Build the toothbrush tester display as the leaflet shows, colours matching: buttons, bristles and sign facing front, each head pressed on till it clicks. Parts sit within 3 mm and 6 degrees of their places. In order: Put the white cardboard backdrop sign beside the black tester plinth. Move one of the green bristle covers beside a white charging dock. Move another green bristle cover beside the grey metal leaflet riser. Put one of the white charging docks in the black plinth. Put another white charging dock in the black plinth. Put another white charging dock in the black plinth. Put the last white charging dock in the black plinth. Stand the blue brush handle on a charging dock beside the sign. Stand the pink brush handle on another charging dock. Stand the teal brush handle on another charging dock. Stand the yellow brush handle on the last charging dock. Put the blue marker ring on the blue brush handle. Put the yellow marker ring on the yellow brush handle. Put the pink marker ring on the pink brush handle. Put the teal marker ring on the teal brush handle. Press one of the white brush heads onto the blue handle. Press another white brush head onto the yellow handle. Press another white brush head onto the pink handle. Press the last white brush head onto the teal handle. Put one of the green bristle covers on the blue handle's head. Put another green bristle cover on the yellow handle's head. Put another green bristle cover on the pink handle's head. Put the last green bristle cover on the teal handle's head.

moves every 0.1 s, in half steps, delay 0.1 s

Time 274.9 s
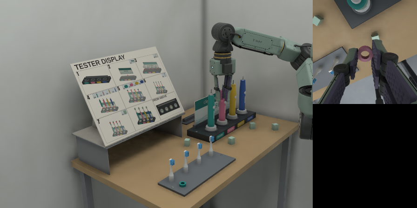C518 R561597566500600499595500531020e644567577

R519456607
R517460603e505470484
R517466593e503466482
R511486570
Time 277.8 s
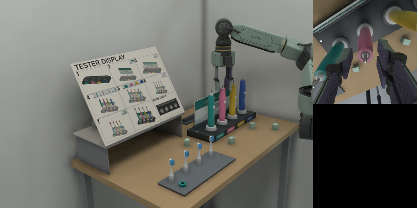C518 R566597595500600500595500531036e649567576

R498460494
R487446473
R477446445
R466466422
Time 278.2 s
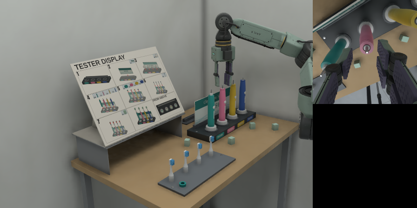C518 R565590593500600500595500531036e647563574

R459492406
R457512400
R457518398
R457520398
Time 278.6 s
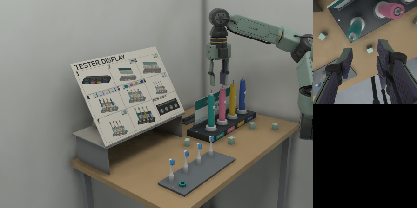C518 R558586575500600501595500531036e642557573

R457522398e456490502
R457522398e441512515
R457522398e435510513
R457522398e426512510
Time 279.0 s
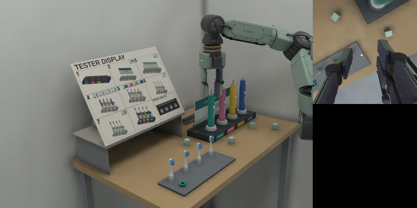C518 R549590554500600501595499531036e633556573

R457520400e420510506
R455522398e416506498
R455522400e408512497
R457522400e405514491
